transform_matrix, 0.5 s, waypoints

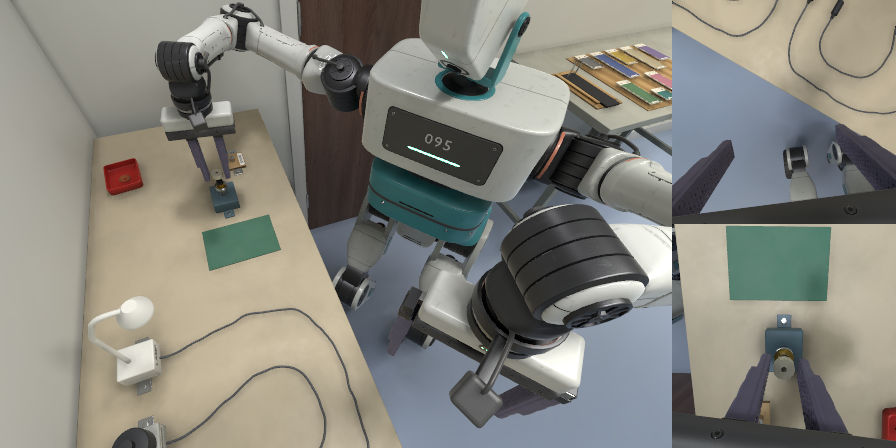R 294 -433 98, 0 0 -100, 69 -72 0, 34. L 485 151 215, 0 0 -100, 0 -100 0, 128. Base. Camera 658 76 654, -54 -29 -79, -51 86 4
right matrix: 0.720 0.694 0.000 0.294 0.694 -0.720 -0.002 -0.433 -0.001 0.001 -1.000 0.098; gripper: 0.034
left matrix: 1.000 0.001 0.000 0.485 0.001 -1.000 0.000 0.151 0.000 0.000 -1.000 0.215; gripper: 0.128
base: 0.000 0.000 0.000

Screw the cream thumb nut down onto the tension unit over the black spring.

right matrix: -0.132 0.991 0.000 0.294 0.991 0.132 -0.001 -0.433 -0.001 0.000 -1.000 0.099
left matrix: 1.000 0.000 0.000 0.485 0.000 -1.000 0.000 0.151 0.000 0.000 -1.000 0.215
